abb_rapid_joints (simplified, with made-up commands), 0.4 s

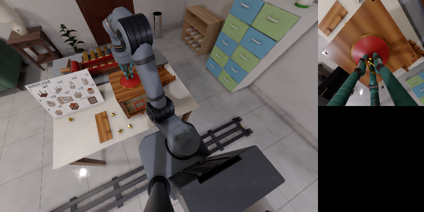R joints -16 7 22 93 -21 76 75, 578 103 326, 2 1 -100, 100 4 2, 21. Torso joints 777. Base. Camera 1 142 874, 45 -20 -87, -41 -91 0
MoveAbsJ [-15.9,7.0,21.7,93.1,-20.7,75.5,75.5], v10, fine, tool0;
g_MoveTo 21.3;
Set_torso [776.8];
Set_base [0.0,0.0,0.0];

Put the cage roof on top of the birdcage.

MoveAbsJ [-16.1,7.3,22.2,94.5,-19.9,73.3,76.1], v30, fine, tool0;
g_MoveTo 0.0;
Set_base [0.0,0.2,0.0];
